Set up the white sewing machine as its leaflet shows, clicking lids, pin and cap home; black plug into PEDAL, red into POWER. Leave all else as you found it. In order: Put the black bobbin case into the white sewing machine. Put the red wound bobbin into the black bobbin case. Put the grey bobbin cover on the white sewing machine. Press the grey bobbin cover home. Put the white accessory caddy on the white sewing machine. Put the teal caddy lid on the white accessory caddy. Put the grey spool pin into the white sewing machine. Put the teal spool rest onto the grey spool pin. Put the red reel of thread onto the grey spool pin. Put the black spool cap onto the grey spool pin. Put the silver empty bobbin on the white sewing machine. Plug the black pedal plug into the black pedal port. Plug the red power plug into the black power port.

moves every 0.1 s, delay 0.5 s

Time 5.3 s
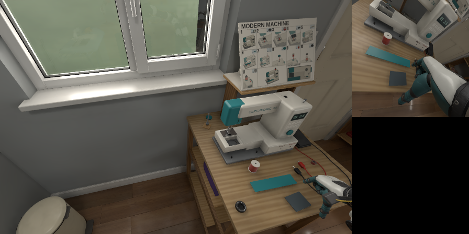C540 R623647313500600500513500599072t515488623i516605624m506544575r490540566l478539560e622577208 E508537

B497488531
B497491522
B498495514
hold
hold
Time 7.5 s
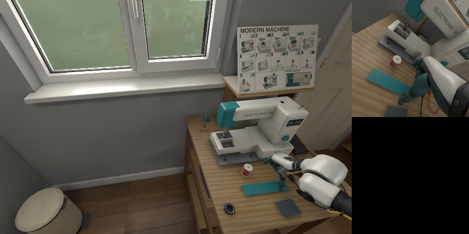C539 R594647345500600500483500599072t515488623i516605624m506544575r490540566l478539560e624578247 E491536

hold
hold
hold
hold
R488503482499503502500t500509501i499491501
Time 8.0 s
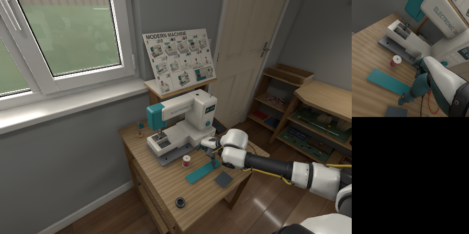C537 R540648371500600500446500584072t515488623i516605624m506544575r490540566l478539560e607579293 E467534

R477508465499506505500t500512501i499489501
R471511457499508506500t500513501i500487501
R472511457499508506500t500512500i500487500
R471511457498508506500t500513500i500488500
R471511458498508505500t501516500i501485500m500500498r500500499l501500499
R471510460498507505500t500504500i500496500m500500499r500500499l501500500
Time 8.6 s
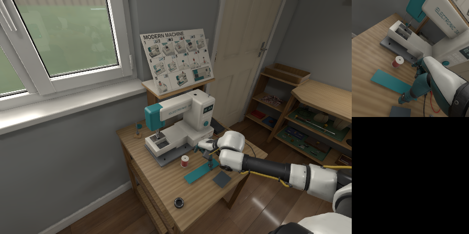C537 R536649366498600499447500585064t515492624i515600625m506544575r490540566l478539560e607580293 E467534

R473510462498507505500t500514499i501485499l500500499
R477509466498506505500t499498500i499503500m500500501r500500501l500500501
R481508472499505504500
R485506478499504503500
R488504484499503502500i500503500
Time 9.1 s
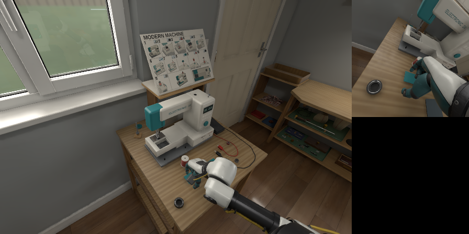C537 R522655345487599498461497592033t516513624i515580625m506544574r490540566l479539559e597611269 E467534

R493501491
hold
hold
hold
hold
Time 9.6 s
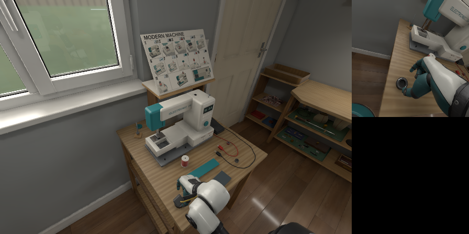C537 R512660330480598497470497595035t515513624i515581625m506544574r490540567l479539560e573629243 E467534

hold
hold
R499499500
hold
R498499500
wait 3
R499506500
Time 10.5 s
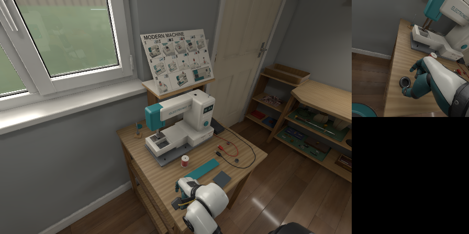C537 R511660328479598497470497595035t515512624i515581625m506544574r490540567l479539560e569630239 E467534

R500513500
R500515499
R499512499
R499509499499500500500
R499505500
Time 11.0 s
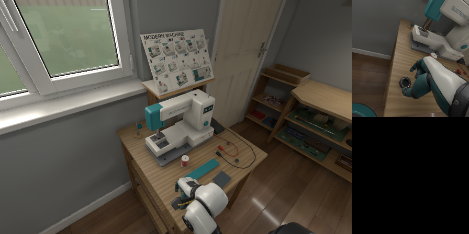C537 R511660328479598497470497595035t515512624i515581625m506544574r490540567l479539560e568630239 E467534

R500502500
hold
R499499500
hold
hold
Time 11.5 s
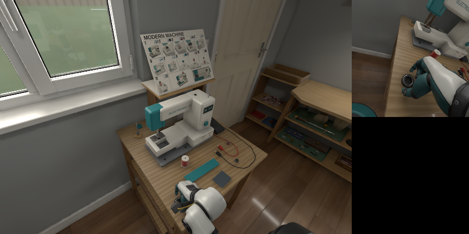C537 R511667328479598496470497595035t515512624i515581625m506544574r490540567l479539560e567630238 E467534

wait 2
R499500500
hold
R499500499
hold
Rt500506500i500495500
hold
R499499500i500495500
Rt500505500i500495500
Rt500504500i500495500
Rt500504500i500495500
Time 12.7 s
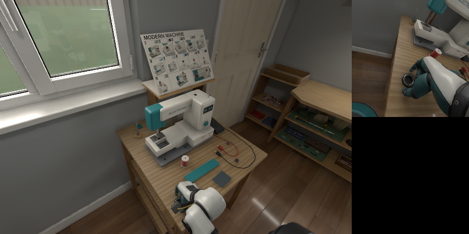C537 R511668328479598496470498595035t515513624i515581625m506544574r490540567l479539560e567630238 E467534

Rt500504500i500495500
Rt500501500i500495500
Rt500504499i500496499m500500499r500500499l500500499
Rt500505499m500500497r500500497l500500497
R499500500t500507499i500495499
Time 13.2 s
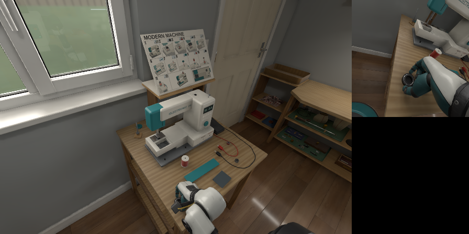C537 R511668328479598496470498595025t515518625i515573625m506544574r490540567l479539560e567630238 E467534

Rm500500497r500500497
Rm500500497r500500497l501501498
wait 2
R496483510501504500500
R493469522501508500500i501495499m500500499r500501499l500500499
R489468537502512501500
R487478546502514501500
R486482550502516501500
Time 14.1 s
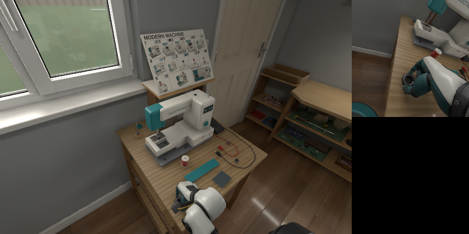C537 R511668328479598496470498595023t515519624i515571625m506544569r490540562l479540556e567630238 E467534

R485481550501517500500
R485480549500518500500
R484480549500519501500
R484480549500519501500
R483480548500519500500
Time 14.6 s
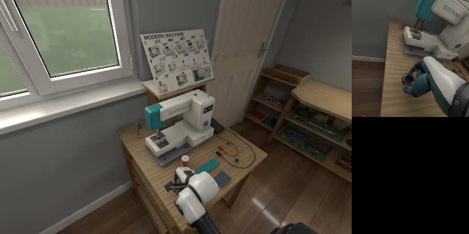C537 R507657342478597501486495599023t515520624i515571625m506544568r490541561l479540555e558634250 E467534

R483482546500518499500
R484485543500516499500
R485490538500511499500
R486494532499507499500
R489497524499504499500
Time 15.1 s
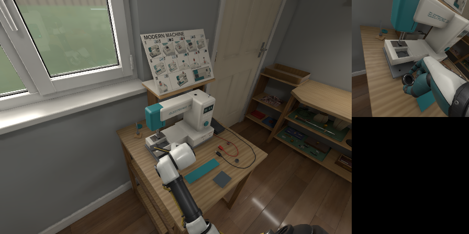C537 R500648369478597508518496598023t515520624i515571625m506544568r490541561l479540555e536634273 E467534

R492498517500503499500
R496499508
hold
hold
hold
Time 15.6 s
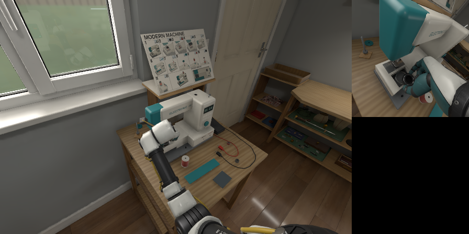C537 R492642391481598512541497591023t515520624i515571625m506544568r490541561l479540555e519624293 E467534

R500498499
hold
hold
hold
hold
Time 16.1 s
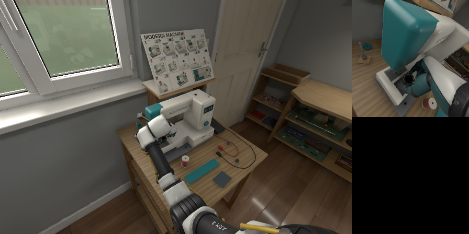C537 R490642395483598512544497590023t515520624i515571625m506544568r490541561l479540555e516621296 E467534

R500497498
hold
hold
R500498498
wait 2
R500499499
R500501499500499500500
R500503499500498500500
R500503499500498500500
R500503499500498500500
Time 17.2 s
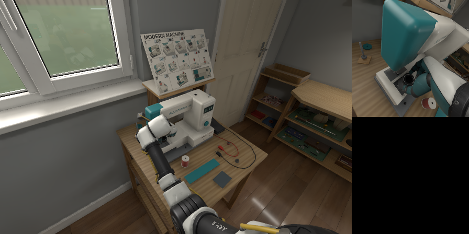C537 R490642395483598512544497590023t515520624i515571625m506544568r490541561l479540555e516621296 E467534

R500503498
R500503498500498500500
R500503499
R501503499500498500500
R501503499
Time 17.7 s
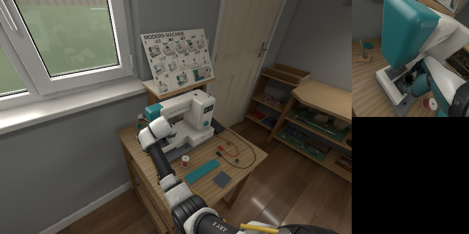C537 R490644395482598511541497591023t515520624i515571625m506544568r490541561l479540555e517622296 E467534

R500503499500498501500t501505499
R499503499
R500502498500500500500
R500500499
R500500499
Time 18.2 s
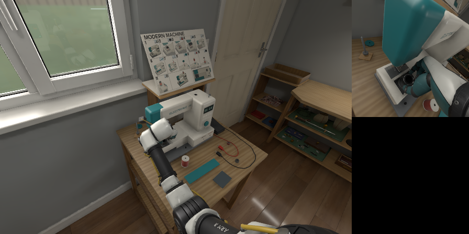C537 R490647395482598510539497592023t515520624i515571625m506544568r490541561l479540555e518622295 E467534

R499500499
R500501498
R500501498
R500501499
R500501499
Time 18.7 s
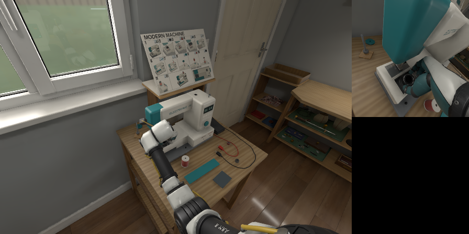C537 R490649395481598510538498593023t515520624i515571625m506544568r490541561l479540555e519623295 E467534

R500501499
R500501499
R499501499
R499501499
R499501499
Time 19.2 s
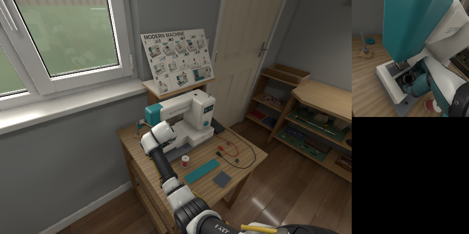C537 R490650395481598510538498593023t515520624i515571625m506544568r490541561l479540555e519623295 E467534

R500501498
R500501498
R500501499
R500501499
R500501499
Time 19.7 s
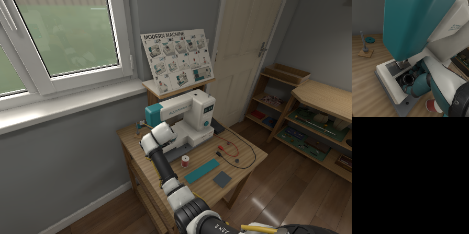C537 R490652395481598510538498593023t515520624i515571625m506544568r490541561l479540555e519623294 E467534

R500501499
R499501499
hold
R499499498
hold
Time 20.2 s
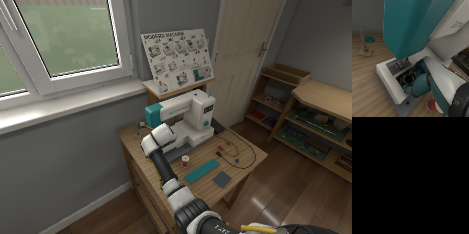C537 R490653395481598510538498593023t515520624i515571625m506544568r490541561l479540555e520624294 E467534

hold
hold
hold
Rt500502500i500497500
Rt500499500i500499500
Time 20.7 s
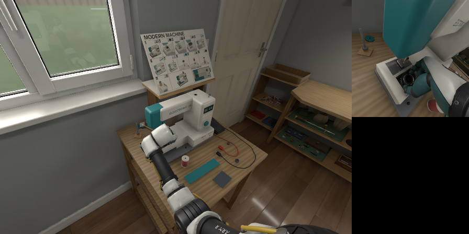C537 R490654395481598510538498593023t515520624i515572625m506544568r490541561l479540555e519624294 E467534

Rt500498500i500502500
R500499499t500496500i500503500
hold
Ri500502500
Rt500496500
Rt500495500i500503500
hold
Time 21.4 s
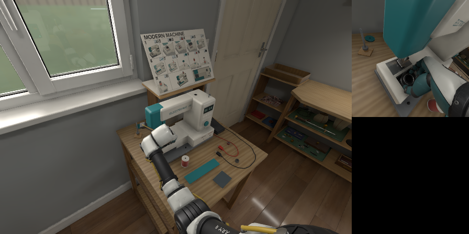C537 R490654395481598510538498593024t515520624i515574625m506544568r490541561l479540555e519624294 E467534

Rt500494500
Rt500493501i500504500
hold
Rt500492501i500505500
Rt500492500
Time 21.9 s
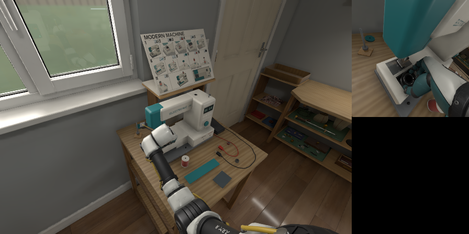C537 R490654395481598510538498593024t515519624i515574625m506544568r490541561l479540555e520624294 E467534

Ri499505500
Rt500491500
Ri499506500
Rt500490500
R500494498
R500486498t500489500i499507500
R499479498i499505500
R499475498
R499478499t501503500i500497500m500500506r500499505l500499504
Rt501510500i501494500m500500503r500500503l500499502
Rt500511500m500500501r500500501l500500501
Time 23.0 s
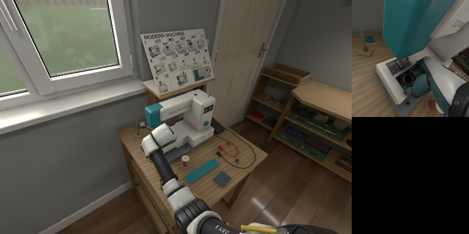C537 R490653395481598510538498593029t515517624i515577625m506544568r490541561l479540555e520624294 E467534

R500498499t500502500i501498500m500500502r500500502l500500502
Ri500501500m500500503
hold
hold
R521493501501500500500t500505500i500496500
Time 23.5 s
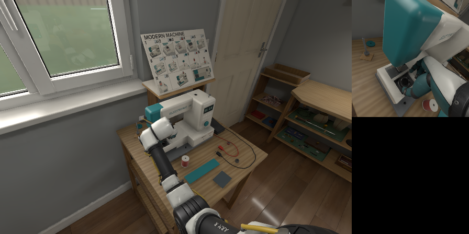C537 R490645395481598510538498593029t515516624i515577625m506544572r490540564l478539557e519622296 E467534

R543489502t500505500
R555489500501500498500i500495500
R556491498501501496500i500498500
R554496499501501496500t500503500i500496500m500500498r500500498l501500498
R552500502500501497500t500501500i500499500m499500500r499500500l501500500
R553504506500501497500t500503500i500496500m500500498r500500498l500500499
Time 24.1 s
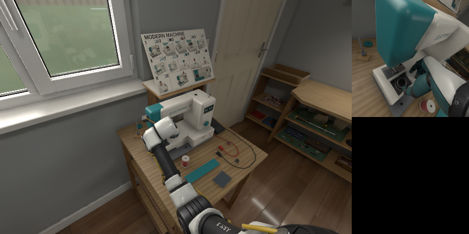C537 R496644396482598511538497592026t515519624i515575625m506544574r490540566l478539559e522623296 E467534

R553506508501501497500t499500500i500501500m500500501r500500501l500500501
R552509510500501497500
R551511512499501497500t500499500
R549514514498502497500m500500501
R548516515498503496500i499500500
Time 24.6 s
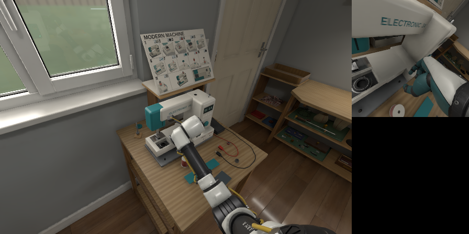C537 R524642397487598512539494592019t515523624i516570625m506544573r490540565l479539559e547624297 E467534

R548516515498503496500
R548516516498502496500
R547515515498502496500
R545515515498503496500
R539513513498503497500
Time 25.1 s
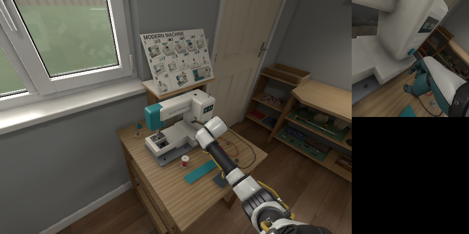C537 R551649404492599510541494591020t515523624i516571625m506543574r490540566l479539559e568616299 E467534

R532511510499502497500
R525507507499501497500
R518505505
R509501502
R502499499500501499500
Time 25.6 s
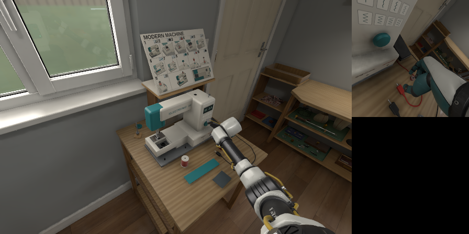C537 R576658412499600506545495589020t515522624i515572625m506543574r490540566l479539559e571610305 E467534

hold
hold
hold
hold
hold
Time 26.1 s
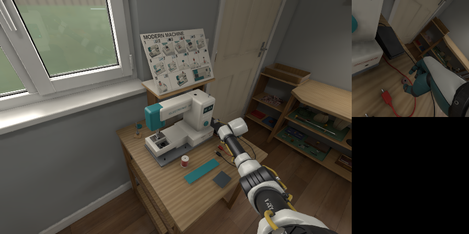C537 R586662416502600504546496589020t515522624i515572625m506543574r490540566l479539559e567606311 E467534

R500503498
R500508498
R499508498
R499506499
R500504499501499500500
R500503498
hold
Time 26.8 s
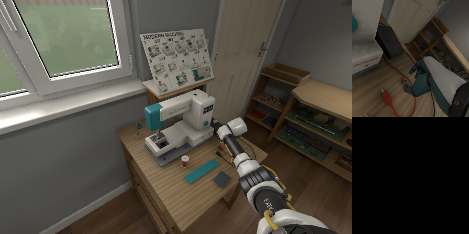C537 R586663416502600504546496589020t515522624i515572625m506543574r490540566l479539559e566606311 E467534

hold
Rt500504500i500495500
hold
Rt500504500i500495500
Rt500504500i500495500
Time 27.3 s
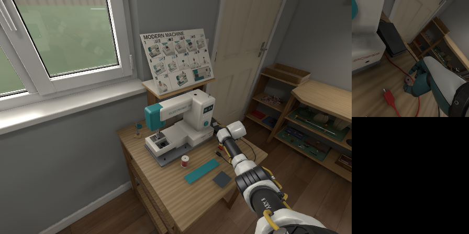C537 R586667416502600504545495589020t515522624i515572625m506543574r490540566l479539559e564607312 E467534

Rt500504500i500495500
Rt500504500i501494500
Rt500504500i501494500
Rt500504500i501494500
Rt500502499i500496499
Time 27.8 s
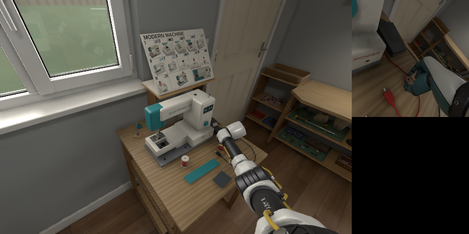C537 R586667416502600504545495589014t515526624i515567625m506543574r490540566l479539559e564607312 E467534

Rt500506499i501493498m500500498r500500498l500500498
Ri501493498m500500497r500500497
Rt500507499l501500497
Rm500500497r500500497l501501498
hold
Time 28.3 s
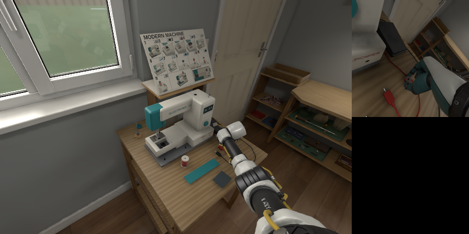C537 R586667416502600505545495589008t515529625i516561626m506543574r490540566l479539559e564607312 E467534

Rm500500497r500501498l500501499
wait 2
R490482496500502500500
R479466493500503500500
R465463490501504500500
R455472487500505500500
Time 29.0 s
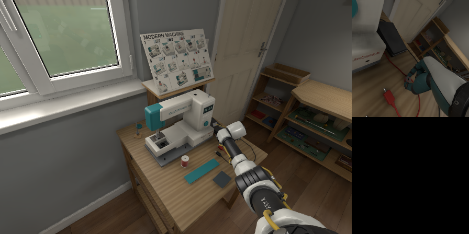C537 R586667416502600504546495589008t515529625i516560626m506544569r490541561l479540556e564607312 E467534

R450477486500506501500
R450477487500506501500
R449477487500506500500
R449477487500506500500
R449477487500506501500
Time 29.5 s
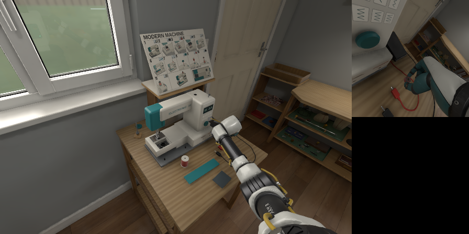C537 R576657413502600505550495587008t515529625i516560626m506544568r490541561l479540555e567609308 E467534

R450477487499506501500
R451478487499506500500
R450479486499506500500
R449479486498506500500
R450481485497505500500
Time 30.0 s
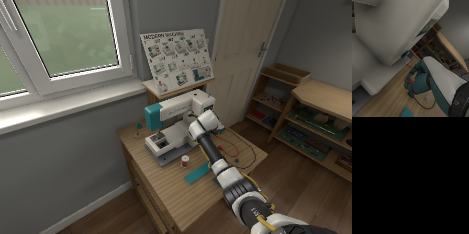C537 R550646406502600505559495581008t515529625i516560626m506544568r490541561l479540555e556615307 E467534

R449485486498504500500
R449491486500504500500
R450500489502504500500
R453510492502503500500
R462516496501502500500
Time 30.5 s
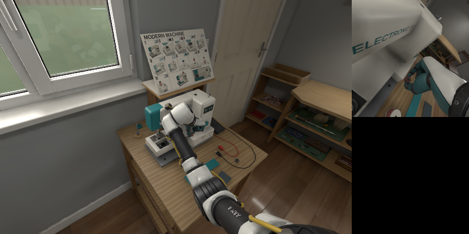C537 R524636400502600502568497574008t515529625i516560626m506544568r490541561l479540555e533616308 E467534

R470517499
R478514500501501500500
R485509500501501499500
R492504499
R497501498
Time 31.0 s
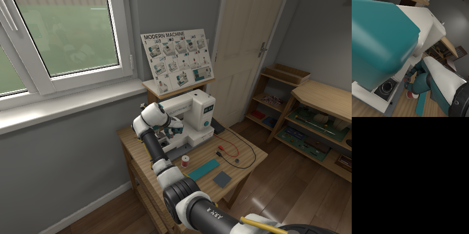C537 R499636394503600503572496569008t515529625i516560626m506544568r490541561l479540555e511613305 E467534

hold
R500498499
hold
hold
hold
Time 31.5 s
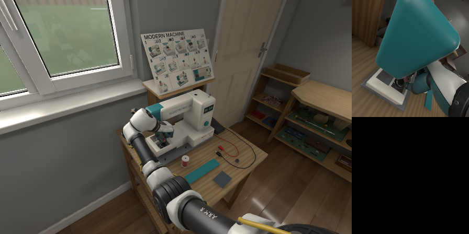C537 R491643395504600503573495568008t515529625i516560626m506544568r490541561l479540555e504610304 E467534

R499504500
R499510502
R499512502
R499510501
R500507499
R500505498
hold
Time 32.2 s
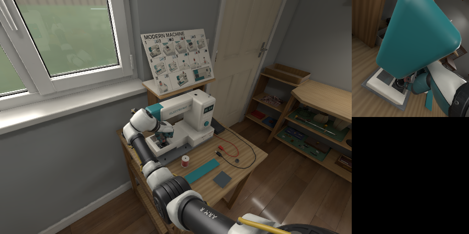C537 R491644395504600504573495568008t515529625i516560626m506544568r490541561l479540555e504610304 E467534

hold
R500498499
hold
hold
hold
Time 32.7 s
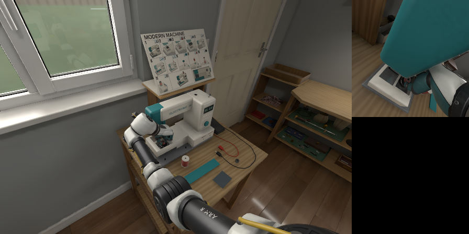C537 R490649396504600504573495568008t515529625i516560626m506544568r490541561l479540555e504610304 E467534

hold
hold
R500500499
R500501499
R500502499
R500501499
R500501498
R500501498
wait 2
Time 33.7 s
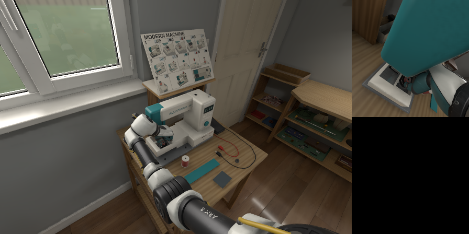C537 R490650396504600504573495568008t515529625i516560626m506544568r490541561l479540555e504610304 E467534

hold
R500498499
hold
hold
hold
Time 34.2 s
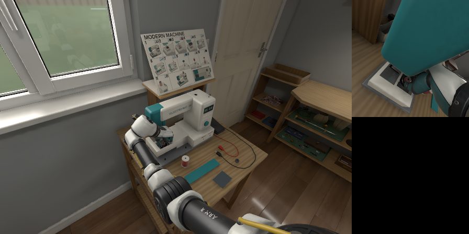C537 R490651396504600504573495568007t515529625i516560626m506544568r490541561l479540555e504610304 E467534

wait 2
Rt501505499i501495499
Rt500502500i500498500
Rt500499500i500501500
Rt500497500i499503500
Rt500495499i499505499
Rt500495499i499507499m500500502r500500502l500500502
